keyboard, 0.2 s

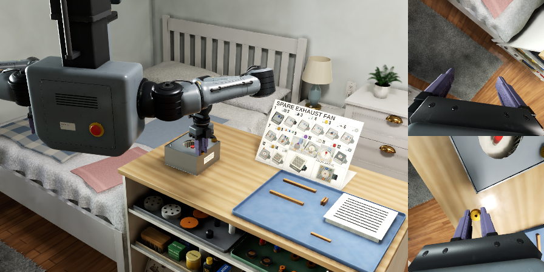R 3 860 1625, 0 100 1, 75 -1 66, 22. L -672 822 1709, 0 100 1, 98 0 -22, 94. Base. Camera 1004, 1 44 90, 100 -2 0

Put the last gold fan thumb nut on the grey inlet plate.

R> a33 r3 w33 q7 x22
